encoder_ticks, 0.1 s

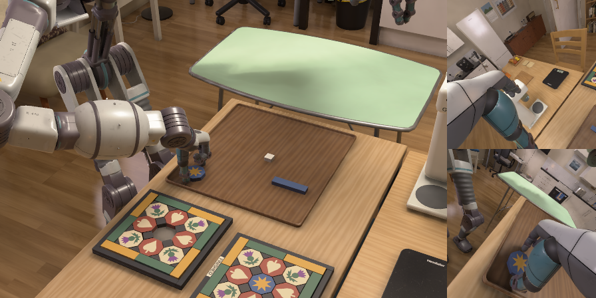R joints 93 50 -100 120 92 -46 -49, 458 -49 26, 0 1 -100, -33 94 1, 42, tips 21 15 153, 22 101 154, 9 54 93. L joints 93 49 -31 106 58 -106 33, 740 325 499, 0 0 -100, -100 0 0, 119, tips 22 14 152, 30 -130 154, 6 -130 154. Torso joints 464. Camera 1594 -889 1135, -62 52 -59, 65 76 -1
3110,2611,908,3410,3099,1524,1492,42,21,15,153,22,101,154,9,54,93,3108,2600,1696,3250,2707,847,2428,119,22,14,152,30,-130,154,6,-130,154,464

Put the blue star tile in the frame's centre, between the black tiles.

3110,2612,908,3411,3098,1524,1493,40,21,17,153,22,99,154,9,54,93,3108,2600,1696,3250,2707,847,2428,119,22,14,152,30,-130,154,6,-130,154,465
